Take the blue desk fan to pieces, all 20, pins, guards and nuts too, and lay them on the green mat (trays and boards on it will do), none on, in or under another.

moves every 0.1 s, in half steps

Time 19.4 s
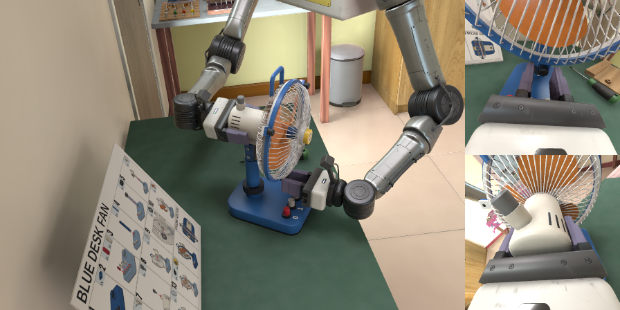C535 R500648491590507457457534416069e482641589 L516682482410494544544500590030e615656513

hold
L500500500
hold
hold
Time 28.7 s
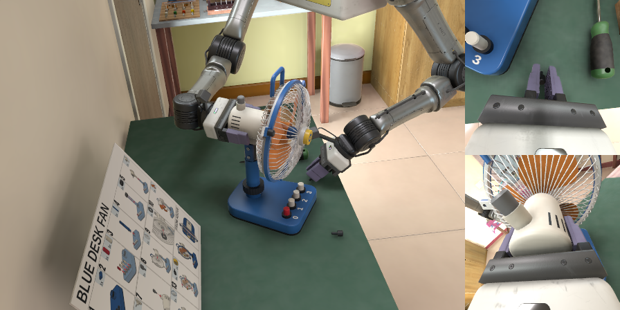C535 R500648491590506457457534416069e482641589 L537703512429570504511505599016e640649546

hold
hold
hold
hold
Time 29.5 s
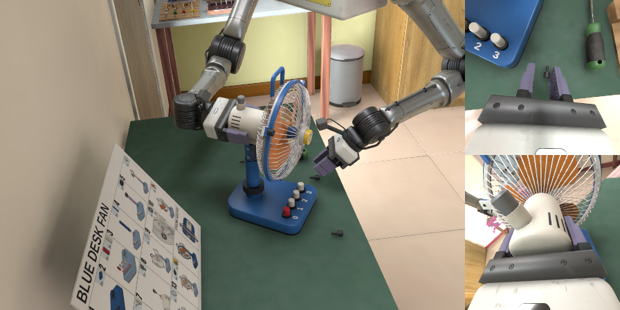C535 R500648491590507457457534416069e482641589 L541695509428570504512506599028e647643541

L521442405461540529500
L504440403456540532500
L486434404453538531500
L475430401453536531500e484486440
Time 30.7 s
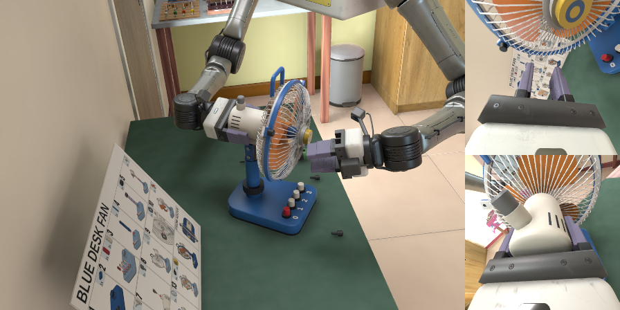C535 R500648491590506457457534416069e482641589 L526646452404517523520598509031e629642499

L452420465430530554500
L456436484434528554500
L463460500448522546500
L471480510464516534500
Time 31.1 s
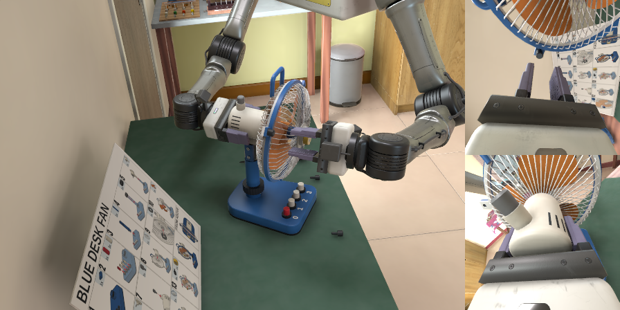C535 R500648491590506457457534416069e482641589 L517632448408496539481591464031e609647493

L483494510480508518500
hold
hold
L500500500
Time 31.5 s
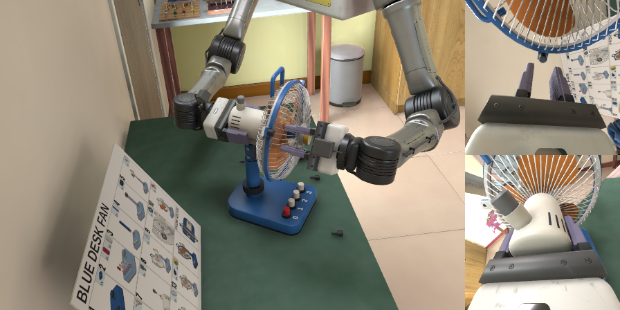C535 R500648491590506457457534416069e482641589 L515631449410492543472586457031e605649494

hold
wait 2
L487498505
L472496511
L465496515500502500500
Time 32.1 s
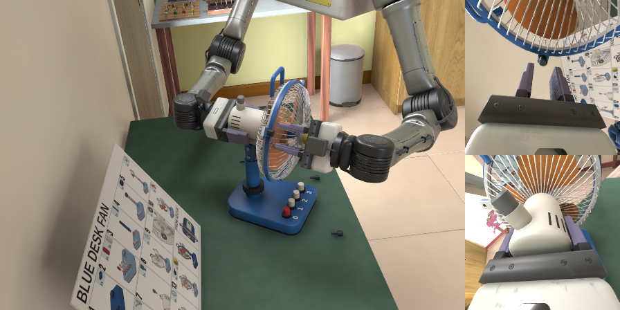C535 R500648491590506457457534416069e482641589 L512631450410492543472586458031e604649493

L467498514500502500469
L473498513500500500500
L481498511
L491500505
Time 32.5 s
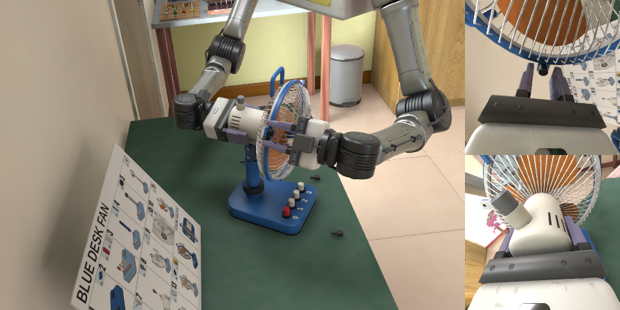C535 R500648491590506457457534416069e482641589 L506630453410492544472586458027e601650494

hold
hold
hold
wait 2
L510502497
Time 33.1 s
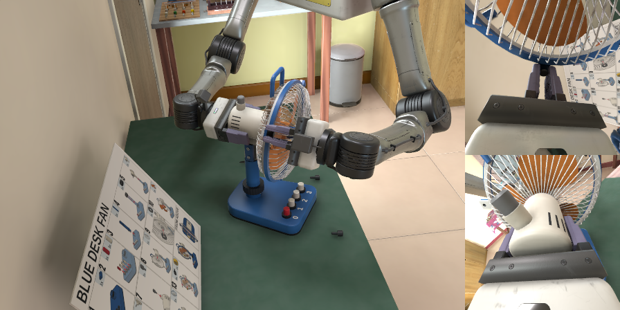C535 R500648491590507457457534416069e482641589 L506630453410492544472586458013e600650494

L520502491
L530504485
L537504481
L547504473
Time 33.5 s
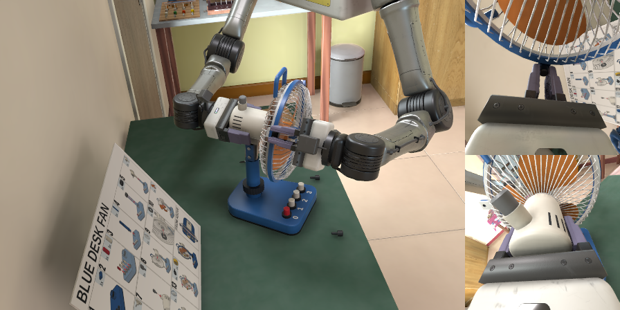C535 R501648491591509460459535416069e482639588 L509630452411492544471586458013e602650494

L556506465498496497500e535484489
L563522450493486488500
L550538443489474481500
L531562429484462472500
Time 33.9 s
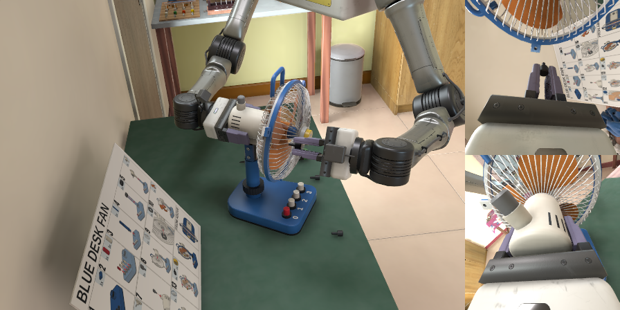C535 R500648491590507457457534416069e482641589 L520634445408498538479586454013e610647493

L519584420483456466500
L514594416483456462500
L517598414482456460500
L525596414481456458500
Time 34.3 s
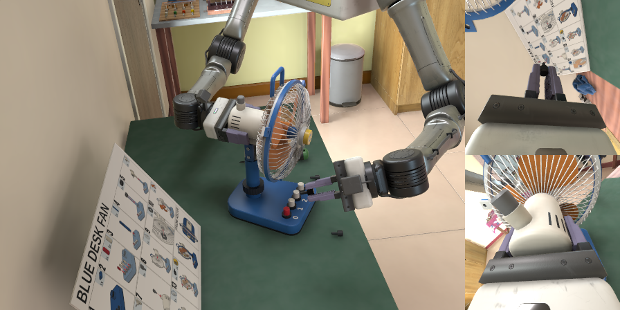C535 R500648491590506457457534416069e482641589 L524653426404528504520579442013e614644492

L535594416480458456500
L542590416481460455500
L544588417482462457500
L546586416483464459500
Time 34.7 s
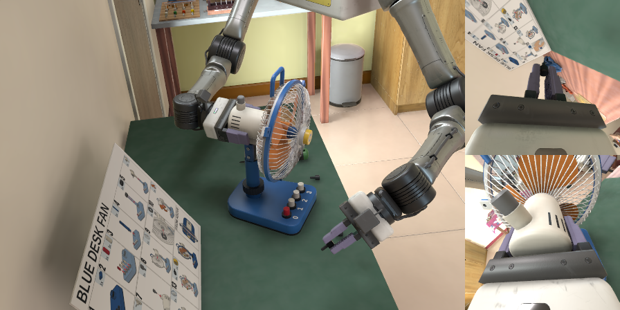C535 R500648491590506457457534416069e482641589 L532672408420553473558559444013e615641488

L546584416483466459500
L546584416482466457500
L544586420481464455500
L537580435482466457500
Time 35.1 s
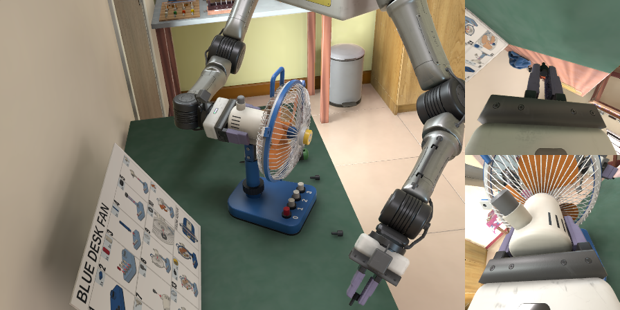C535 R500648491590506457457534416069e482641589 L542690391448568449584531455013e607640483

L526570453485470462500
L513556474492482477500
L502542492497492490515
L499524498
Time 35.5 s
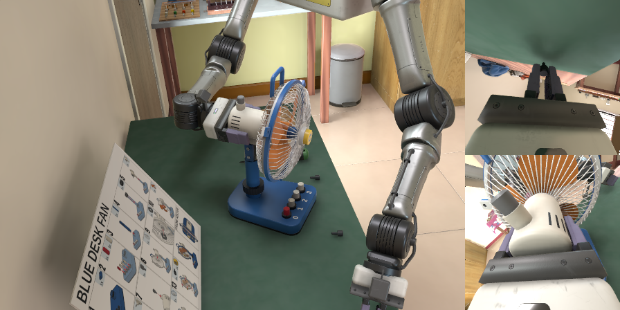C535 R500648491590506457457534416069e482641589 L546702384468572438593512466013e595641482

hold
hold
hold
L498500501
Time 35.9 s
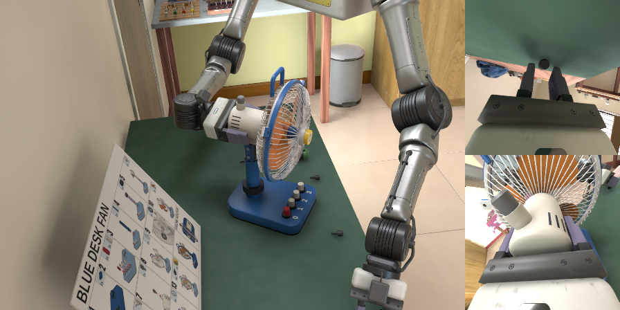C535 R500648491590506457457534416069e482641589 L546703384469572438593512467028e594642482

hold
hold
hold
L502466511496504505526
L502432524491508512500
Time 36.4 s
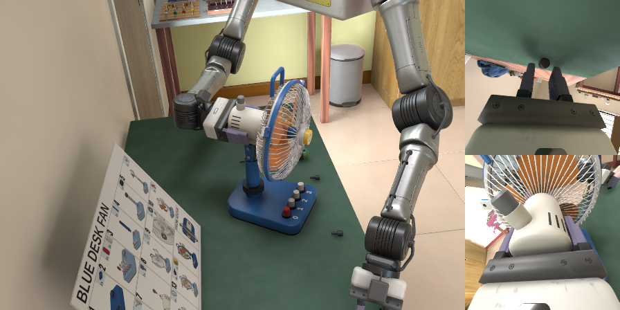C535 R500648491590506457457534416069e482641589 L546702384468572438593512466028e597642483

L498416545480520525500
L483414567471534538500
L470418593469546539500
L465424608472550535500
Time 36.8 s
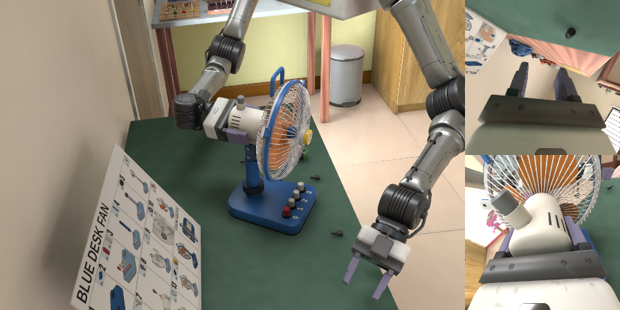C535 R500648491590506457457534416069e482641589 L543683398440550437579524444052e619640489

L465434612477550532500
L471446614483550526500e572346420
L483450618488554523500e540352424
L486450632494560522500e518372439
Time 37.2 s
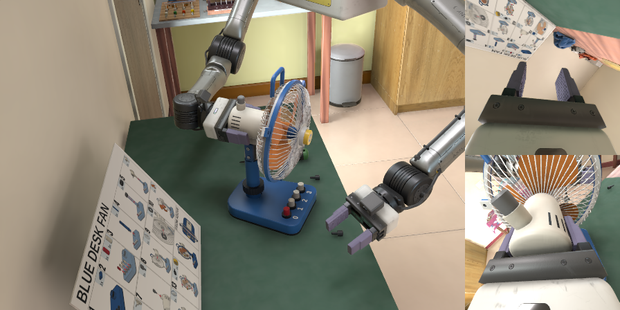C535 R500648491590506457457534416069e482641589 L537671421414528458549527417054e635614478

L495448636500562521500e505388449
L502446632505562520500
L508444631513564523500
L514444628519564521500
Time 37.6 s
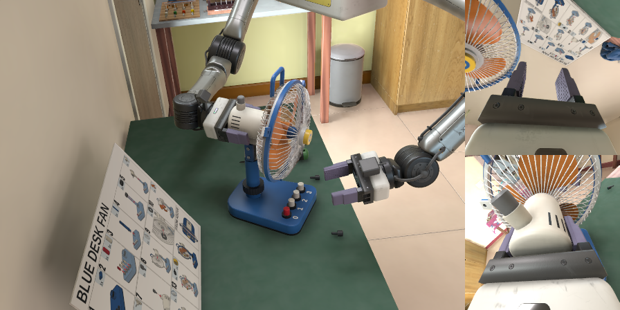C535 R500648491590506457457534416069e482641589 L537661445402516494511532406054e636594469

L513450615525562523500
L510456598529558523500
L501468573526546517500
L490478547518530511500
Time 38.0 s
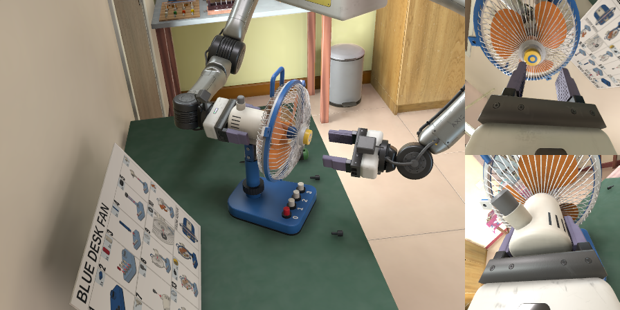C535 R500648491590506457457534416069e482641589 L539651469408496538465547419054e634592468

L489488525508514507500
hold
hold
hold
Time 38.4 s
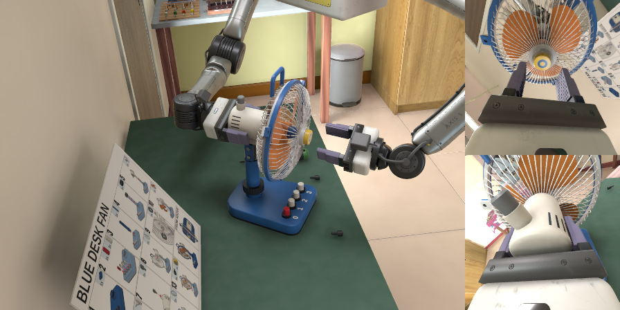C535 R500648491590506457457534416069e482641589 L537649472410492544459549424054e634595468

hold
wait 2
L487498505
L475498512502500499500
L466498517
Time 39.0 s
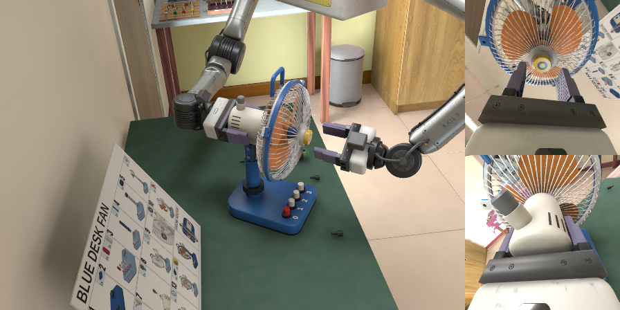C535 R500648491590506457457534416069e482641589 L536649473410492544459549424054e634596468

L466496517500500500460
L473496513500500500460
L482498508500500500460
L490500503
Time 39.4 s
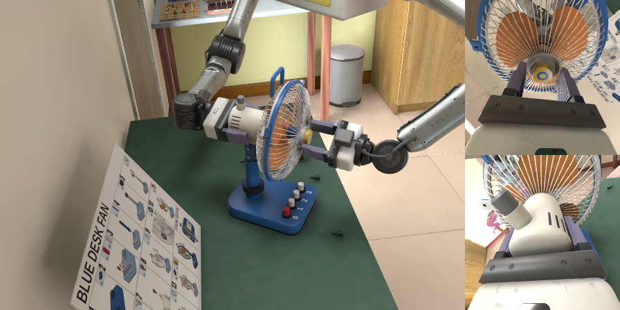C535 R500648491590506457457534416069e482641589 L529648476410492544459550424050e632600469

L496500500500500500460
L500500500500500500460
hold
hold
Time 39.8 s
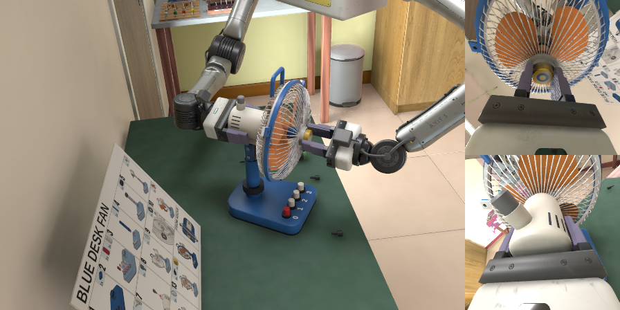C535 R500648491590506457457534416069e482641589 L529648476410492544459550424033e632600469

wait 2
L510500494
L520502491
L529502486
L529502486
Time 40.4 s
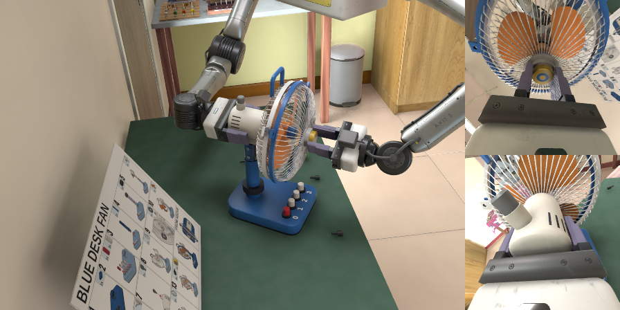C535 R500648491590506457457534416069e482641589 L532649474410493544459550424033e633598469

L524502489
L517500493
hold
hold
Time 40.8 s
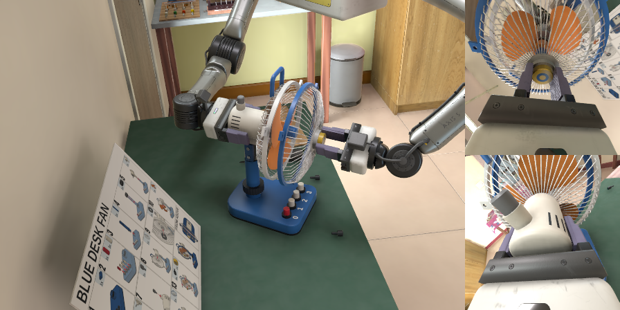C535 R500648491590506457457534416069e482641589 L536649473410493544459550424033e634595468

L500500500
hold
L505500497
L530502485500502500500
L563506473496506498500
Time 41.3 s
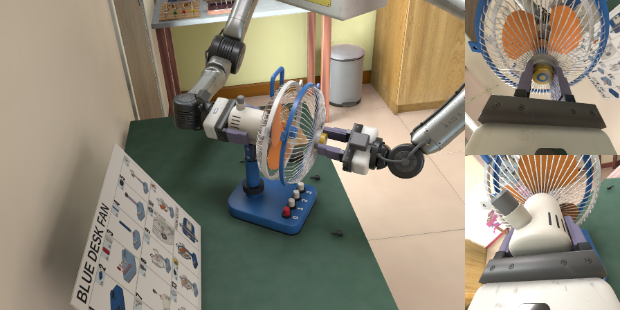C535 R500648491590506457457534416069e482641589 L537649472410492544459550424033e634594468

L585510475487522494500
L588512484481538490500
L583514503473548493500
L577516525468552497500
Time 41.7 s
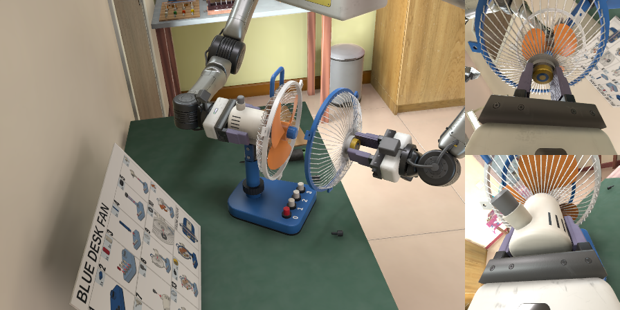C535 R500648491590506457457534416069e482641589 L556652468423504563444543429033e634585466

L566514550467552503500
L551512568466552508500
L532508588464552514500
L517506601464550518500
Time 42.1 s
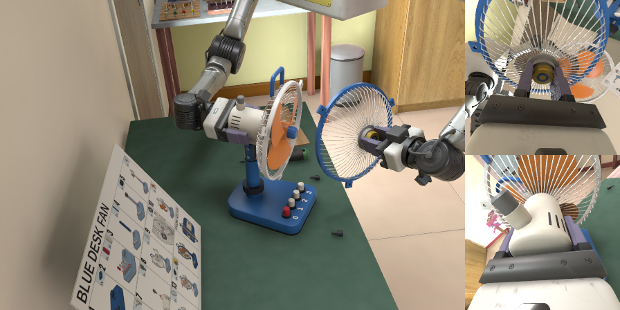C535 R500648491590506457457534416069e482641589 L567654481450520584419523446033e633579465

L501504606465544520500
L488504604468538521500
L475502602471534521500
L468502601475530521500
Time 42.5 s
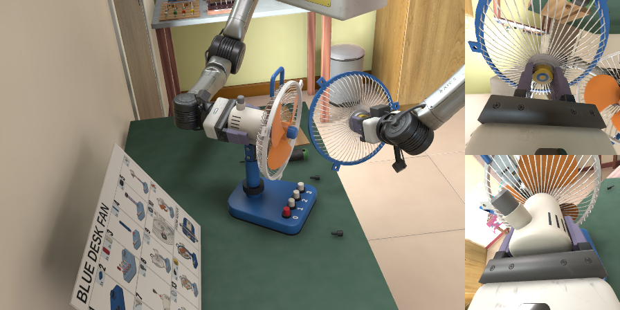C535 R500648491590506457457534416069e482641589 L565656503471535589405500469033e633578465

L463500597475528521500
L460502595477526520500
L456502592477524520500
L453504591476522518500
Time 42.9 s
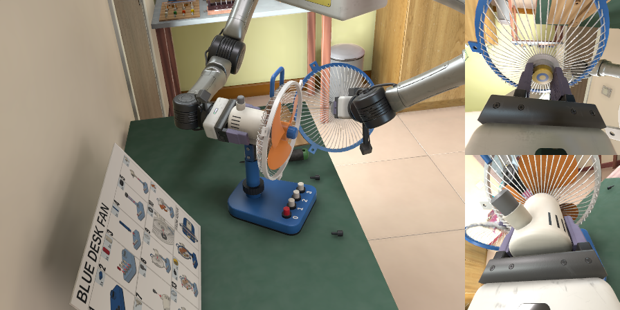C535 R500648491590506457457534416069e482641589 L558656523482547587402483489033e633591467

L451506591476522518500
L450508589476522518500
L449512587476520518500
L448514585475518517500
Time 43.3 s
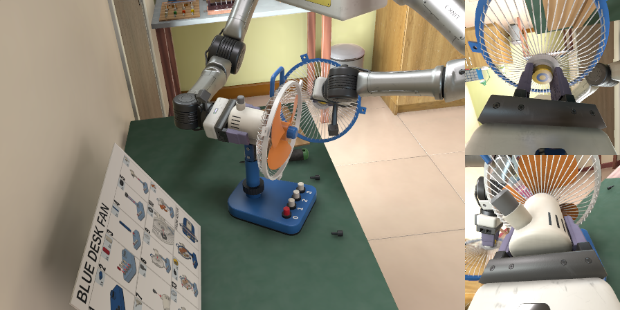C535 R500648491590506457457534416069e482641589 L547658542489560579405470509033e626615472

L445516585474518515500
L444518583472520516500
L443520581470520515500
L444524579469518513500
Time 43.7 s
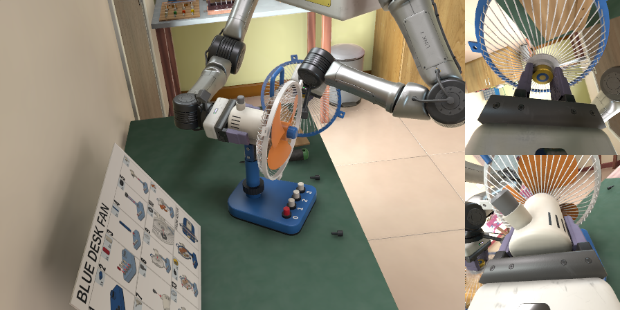C535 R500648491590506457457534416069e482641589 L536662559491574567411463529033e607640483

L444530579466518513500
L444536576465518511500
L446540570461518509500
L449546564457518506500
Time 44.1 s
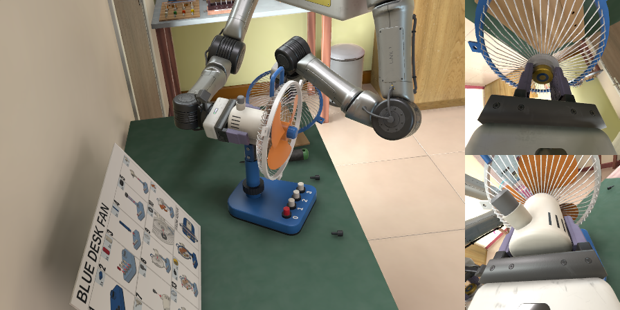C535 R500648491590506457457534416069e482641589 L524670575493588547419467549033e583655500

L456552555453516502500e387522567
L464556546451512498500e381500550
L476554527450508494500e385484529
L488550511456504491500e399476517
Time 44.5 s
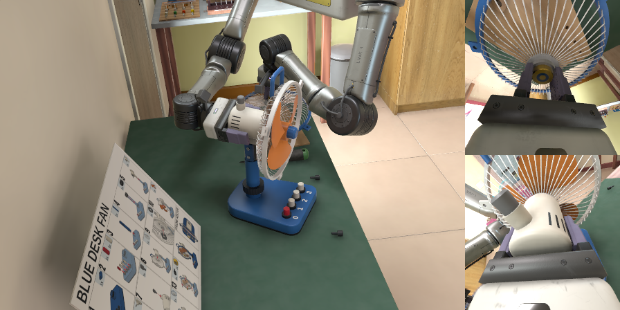C535 R500648491590506457457534416069e482641589 L516681585496599514424488564033e559657511

L497544502474502494500e434478501
L499536498491502496515e464482489
L502520499499500498500e486488487
L502506499
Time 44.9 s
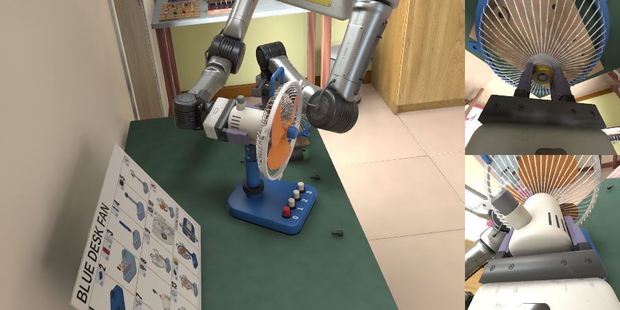C535 R500648491590506457457534416069e482641589 L516689585500600501425499566033e549653511

hold
hold
hold
hold
hold
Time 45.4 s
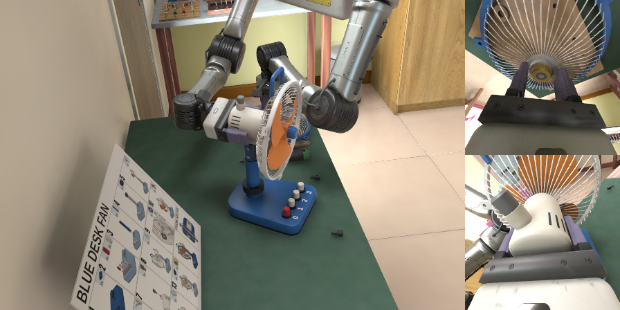C535 R500648491590506457457534416069e482641589 L516689585499600502425498566048e550653510

L504482507511504503500e494490481
L509466511525510507500e493480460
L511464512542516513500e517478442
L513472511554522517500e551484432
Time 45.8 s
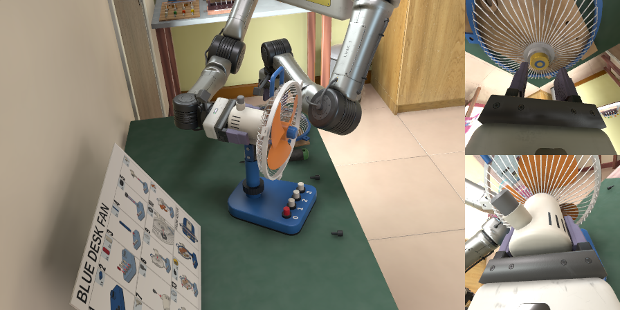C535 R500648491590506457457534416069e483641589 L518683587494597523431479570048e550650504

L517474509560522523500e579488429
L517474506560520528500e598490437
L520474502560518532500e603484439
L523474496558516536500e596474438
